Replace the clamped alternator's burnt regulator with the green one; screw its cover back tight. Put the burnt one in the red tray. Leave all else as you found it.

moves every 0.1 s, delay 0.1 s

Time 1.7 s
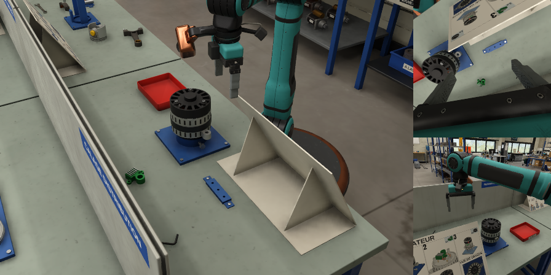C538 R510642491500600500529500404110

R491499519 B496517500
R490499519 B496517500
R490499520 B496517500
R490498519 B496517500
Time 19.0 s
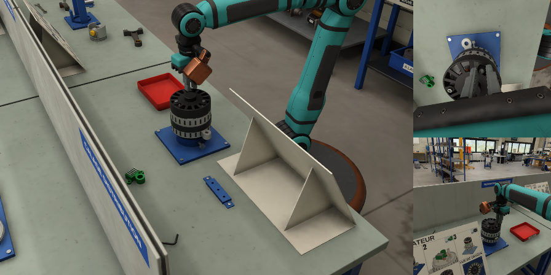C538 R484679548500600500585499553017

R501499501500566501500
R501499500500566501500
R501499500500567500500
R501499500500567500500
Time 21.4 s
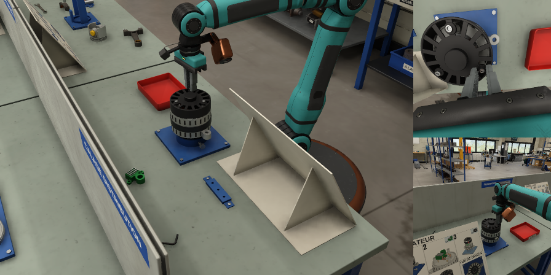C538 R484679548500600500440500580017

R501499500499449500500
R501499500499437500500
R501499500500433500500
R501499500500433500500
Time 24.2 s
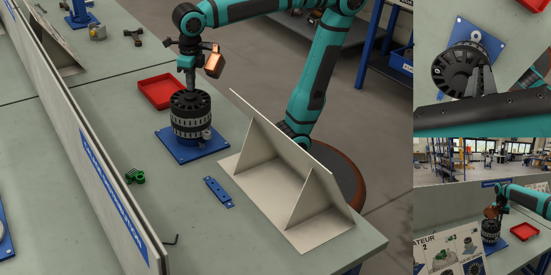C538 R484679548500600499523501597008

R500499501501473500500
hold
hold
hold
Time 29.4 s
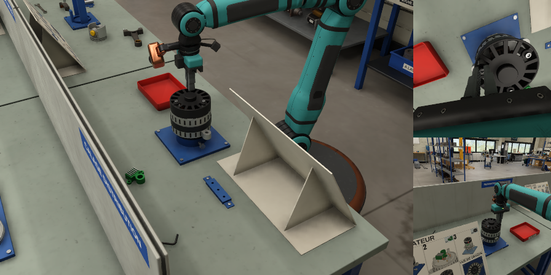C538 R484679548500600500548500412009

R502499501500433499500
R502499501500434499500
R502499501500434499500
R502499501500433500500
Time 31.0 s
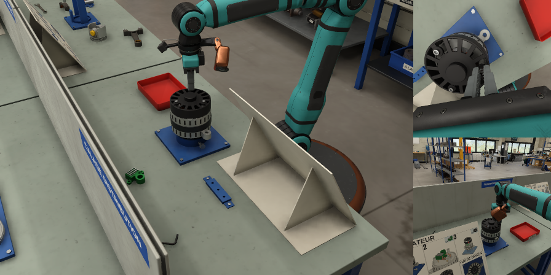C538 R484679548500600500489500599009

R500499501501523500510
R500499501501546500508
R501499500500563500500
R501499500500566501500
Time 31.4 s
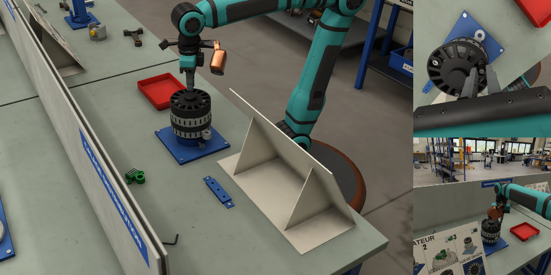C538 R484679548501600500521499598017

R501499500500566501500
R501499500500566501500
R501499500500567500500
R502499500500567500500
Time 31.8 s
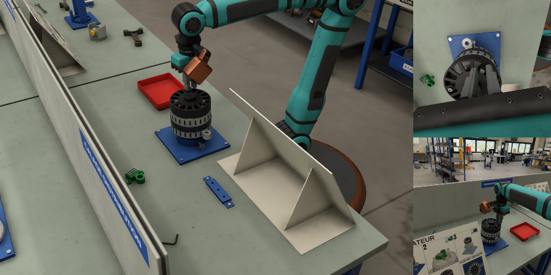C538 R484679548500600500585500553017

R501499501500567500500
R501499501500566501500
R501499501500566501500
R501499500500566501500
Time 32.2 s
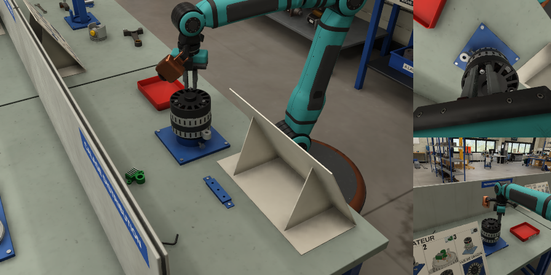C538 R484679548500600500597500476017

R501499500500567500500
R501499500500567500500
R501499500500567500500
R501499500501566500500
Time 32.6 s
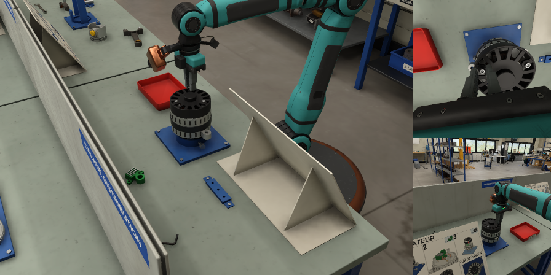C538 R484679548500600499549499413017

R501499500501566500500
R501499500501566500500
R501499500500567500500
R501499500500567500500
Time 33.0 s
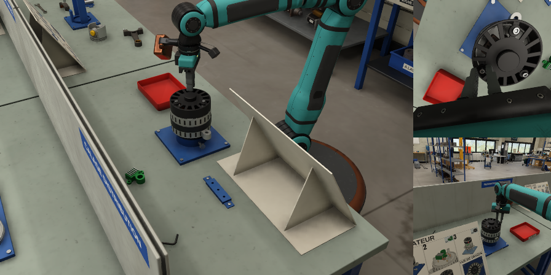C538 R484679548500600500472500404017

R501499501500563500500
R501499501501544500500
R501499501501519500483
R501499500500484500500
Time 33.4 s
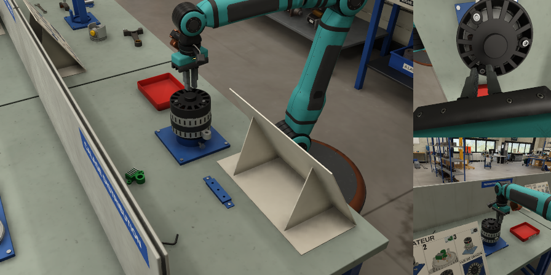C538 R484679548500600500418500442015

R501499500500457500500
R501499500500440500500
R501499500500434500500
R501499500500433500500
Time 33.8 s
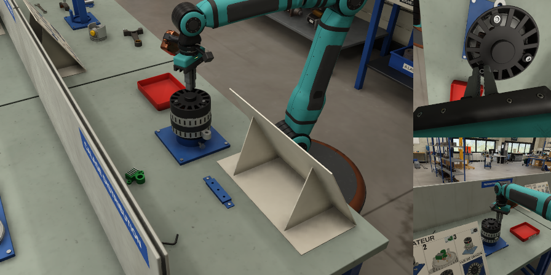C538 R484679548500600500454500411009

R501499500500433500500
R502499501500433500500
R502499501499433500500
R502499501499434500500
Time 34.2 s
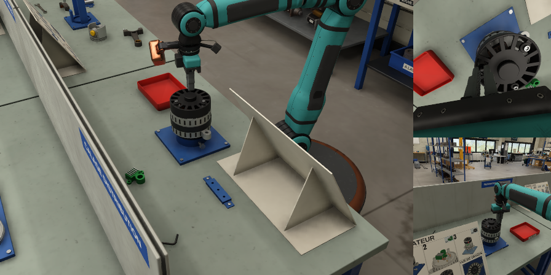C538 R484679548500600501533501406009

R501499501499434500500
R501499501500434500500
R501499501500433499500
R501499501500433500500
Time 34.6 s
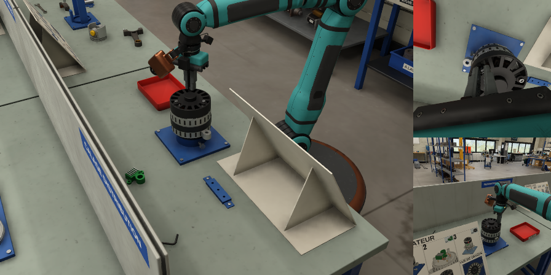C538 R484679548499600500591500458009

R501499501500433500500
R501499501500434500500
R501499501500434499500
R501498501500434499500
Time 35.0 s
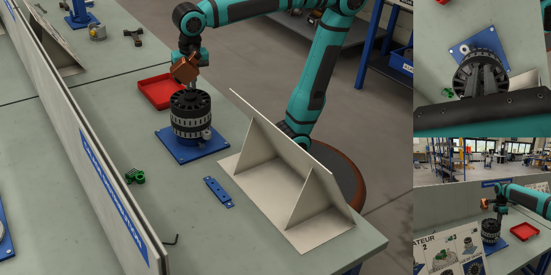C538 R484679548499600500593501537009

R501497501500433500500
R501496501500433500500
R501497500500434500500
R501498500500438500500
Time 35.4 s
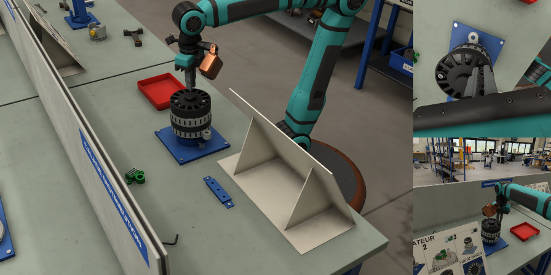C538 R484678548500600500537500593009

R501499500500456500500
R501499501500477500500
hold
hold
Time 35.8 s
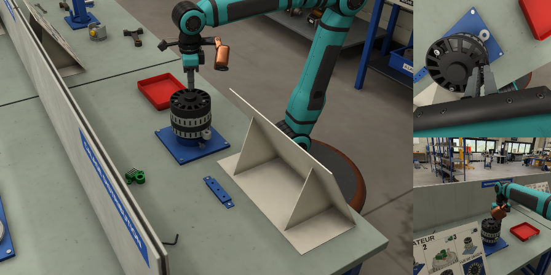C538 R484678548500600500490500599009

hold
R501499500500500500510
R501499500500500500508
hold
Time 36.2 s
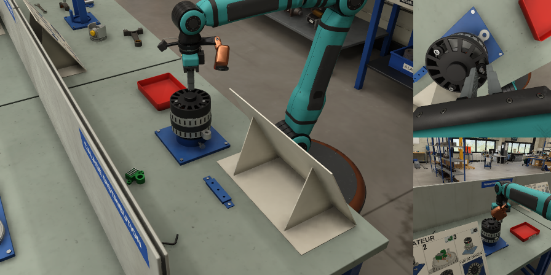C538 R484678548500600500489500599019

hold
R501498500500502500500
R501493500500513500500
R502487498500526500500
R505485493501541500500
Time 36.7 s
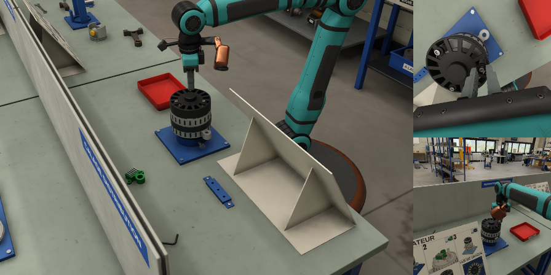C538 R484677548500600500493500600017

R509487487501552500500
R512491481500557500500
R513494477500557501500
R512496480500547501500
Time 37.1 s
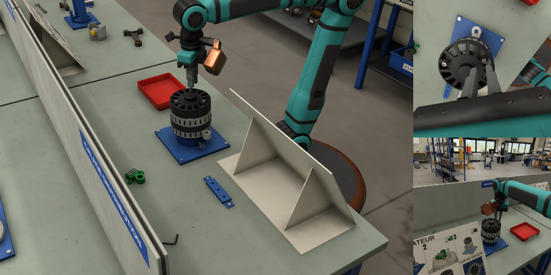C538 R486673544500600501547499588017

R509498486500534500500
R508499488499528500500
R509499487499531500500
R512501482499542500500
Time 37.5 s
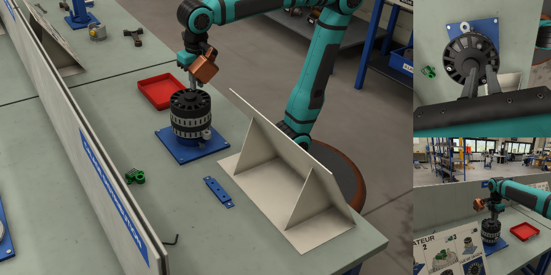C538 R490672538500600501583499555017

R513502480500552500500
R512507481500557500500
R510511485500558501500
R507515490500552501500
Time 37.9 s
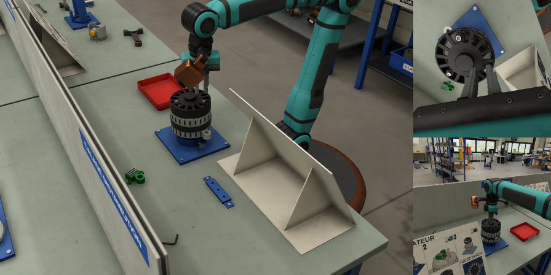C538 R493673532501600501600499502017

R504516495500543501500
R502513499500529500500
R501507501499515500500
R501501501
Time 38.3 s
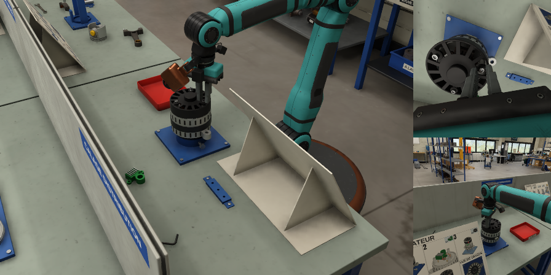C538 R495679529500600501586500449017

hold
hold
R501499500500497500483
R501500500500481500500
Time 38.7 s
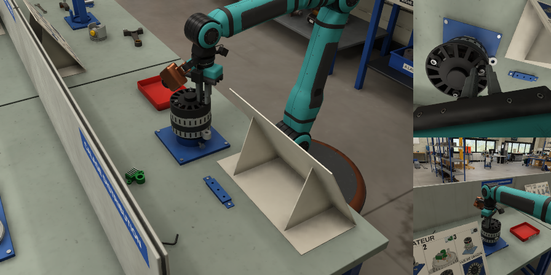C538 R495680529500600500584500446017

R501500500500463500500
R501500500500449500500
R501500500500444500500
R501500500500443500500
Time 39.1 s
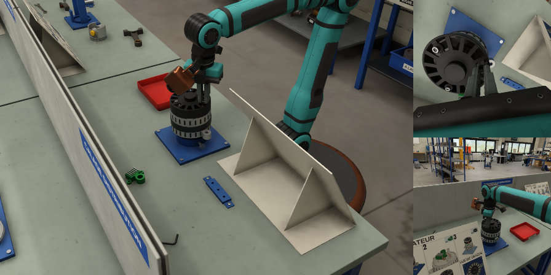C538 R495680529500600500597500477009

R501500500500446500500
R501500500500462500500
hold
hold
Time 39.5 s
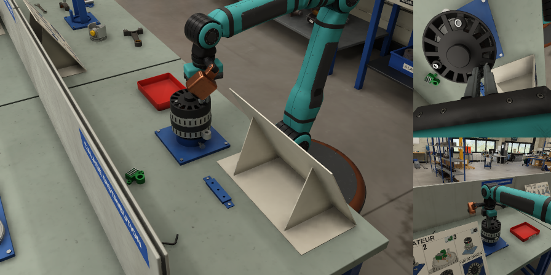C538 R495679529500600500592500539009

hold
hold
R501500500499523500510
R501500500499546500508
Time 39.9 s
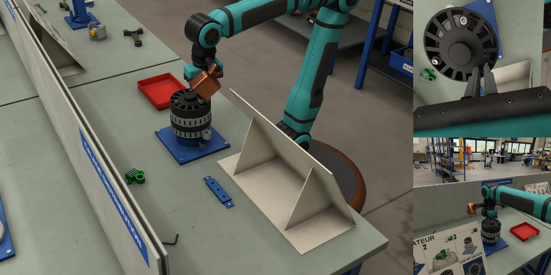C538 R495679529500600500590500543009

R501500500500564500500
R501499501500567500500
R501499501500568500500
R501498501500568500500
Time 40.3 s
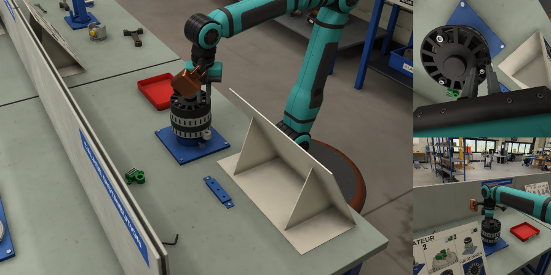C538 R495680529500600500598500482017

R501499500500568500500
R501499500500568500500
R501499500501568500500
R501499500501568500500
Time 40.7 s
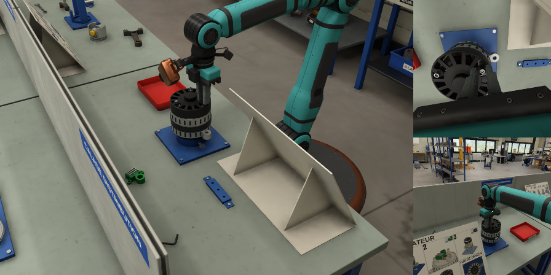C538 R495680529500600500554500416017

R501499500501568500500
R501499500500568501500
R501499501500568500500
R501499501500568500500
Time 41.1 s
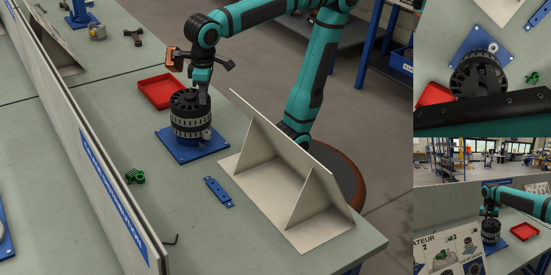C538 R495680529500600500475500403017

R501499500501568500500
R501499500501568500500
R501499500501568500500
R501499501500568500500
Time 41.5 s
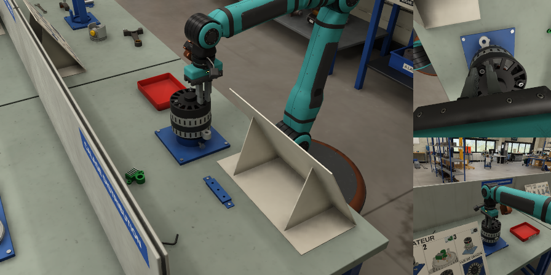C538 R495680529500600500412500453017

R501499500500568500500
R501499500500568500500
R500499500500564499500
R500499501499545499500
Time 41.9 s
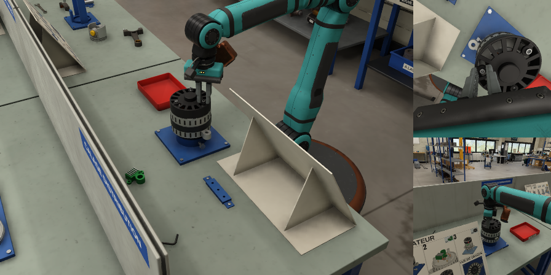C538 R495680529499600500405499533017

R501499501499519500483
R501499501500484500500
R501499501500456500500
R501499501500438500500
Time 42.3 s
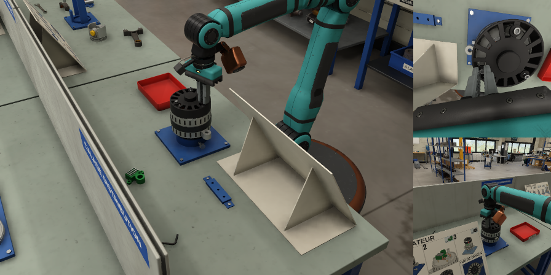C538 R495680529500600500421500562009

R501499501500432500500
R501499501500432500500
R501499501500432501500
R501499501500432501500
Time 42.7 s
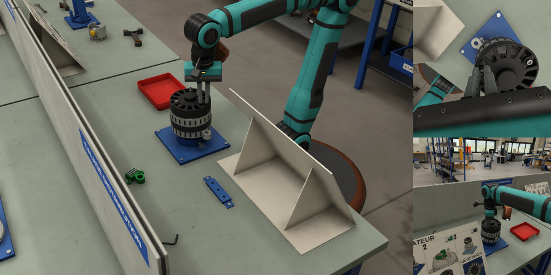C538 R495680529501600500401501490009

R501499501500432501500
R501499501500432501500
R501499501500432500500
R501499501500432500500
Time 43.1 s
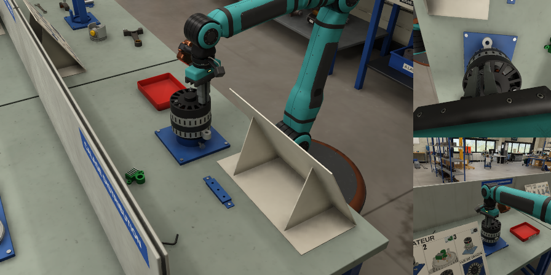C538 R495680529500600500440500420009

R501499501499432500500
R501499500499432500500
R501499500499432500500
R501499500499432500500
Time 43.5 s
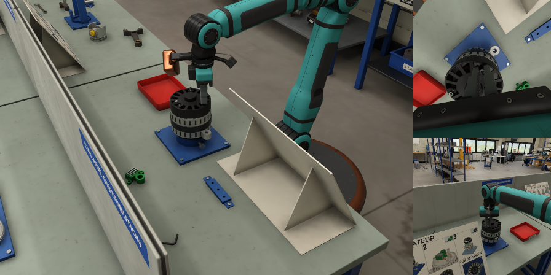C538 R495680529501600501518500402009

R501499500499432500500
R501499500499432500500
R501499500499432500500
R501499500499432500500
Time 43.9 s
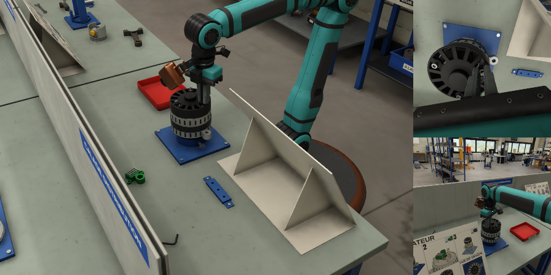C538 R495680529500600501584501446009

R501499500499432500500
R501499500499436499500
R501499500500455499500
hold
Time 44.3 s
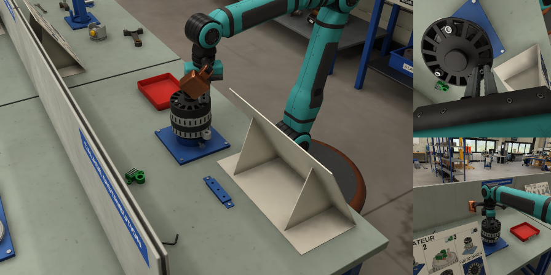C538 R495680529499600500597501524009

hold
R501499500500499500500
hold
hold
R501499500500523500510
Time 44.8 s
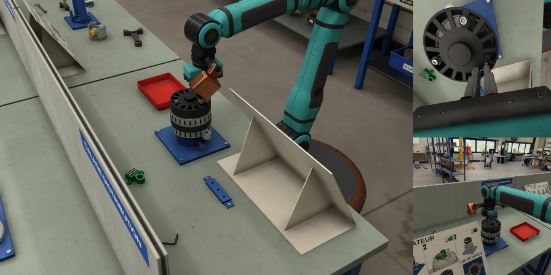C538 R495680529500600500590500543009

R501499500500546500508
R501499500500563500500
R501499501500567500500
R501499501500568501500
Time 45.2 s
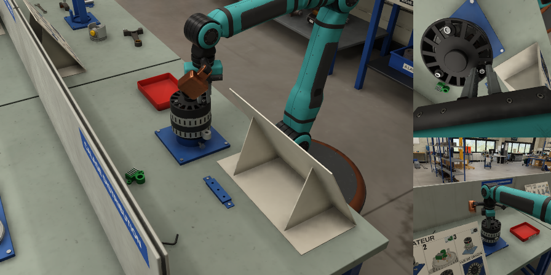C538 R495680529500600500600500503017

R501499500500568501500
R501499500500568501500
R501499500500568500500
R501499501500568500500
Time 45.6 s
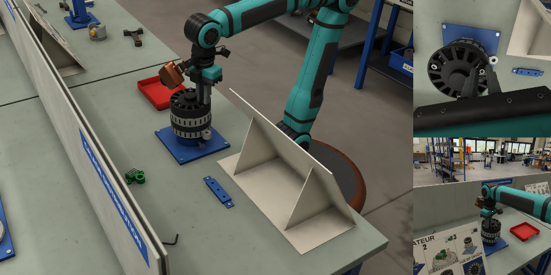C538 R495680529500600500570500429017

R501499500501568500500
R501499500501568500500
R501499500501568500500
R501499501500568500500
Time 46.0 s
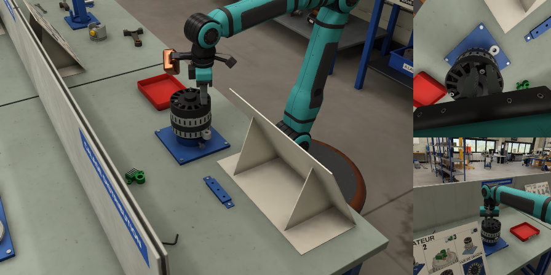C538 R495680529500600500495500400017

R501499501500568500500
R501499500500568500500
R501499500501568500500
R501499500501568500500
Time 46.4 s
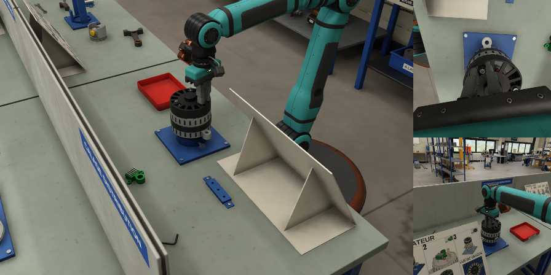C538 R495679529500600499423500436017

R501499501500568500500
R501499500500568500500
R501499501500568499500
R500499500500564499500
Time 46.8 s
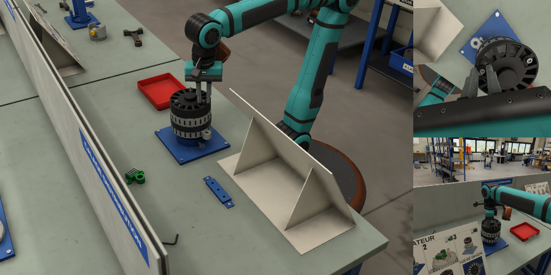C538 R495679529499600500401499513017

R500499501500545500500
R501499500500519500483
R501499500500484500500
R501499500500456500500
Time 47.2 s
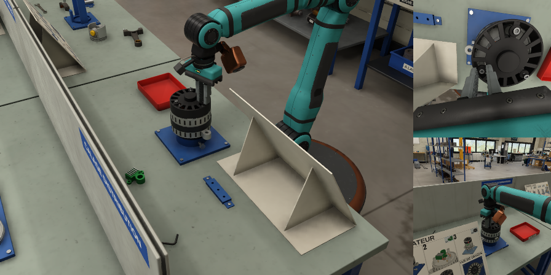C538 R495679529500600500425500566015

R501499500499439500500
R501499500499433500500
R501499500500432500500
R501499500500431500500
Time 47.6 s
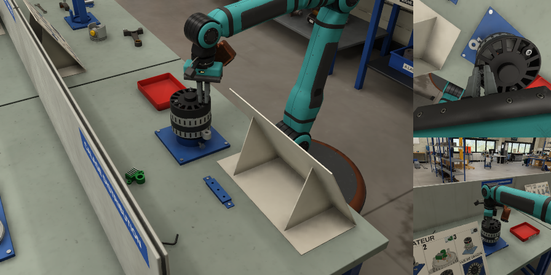C538 R495679529500600499401500511008

R501499500500432501500
R501499500499432501500
R501499501499432501500
R501499501500432500500
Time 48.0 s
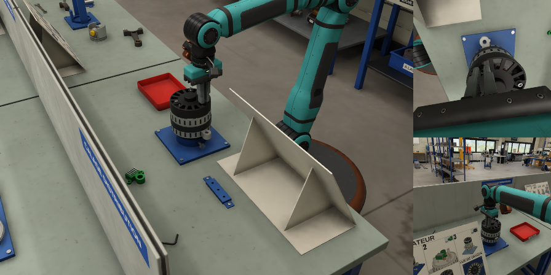C538 R495679529501600500425500434008

R501499501500432500500
R501499500500432501500
R501499500499432501500
R501499500499432500500
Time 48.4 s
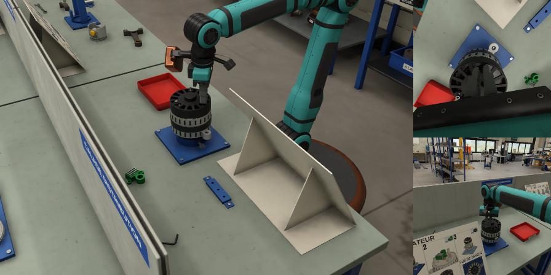C538 R495679529500600501497501400008

R501499500499432500500
R501499500499432500500
R501499500499432500500
R501499500500432500500
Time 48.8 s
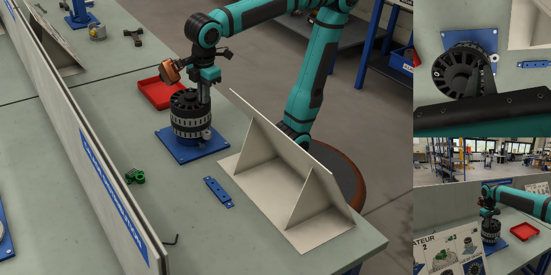C538 R495679529500600500571500430008

R501499500500432500500
R501499500500432499500
R501499500499436499500
R501499500499455499500
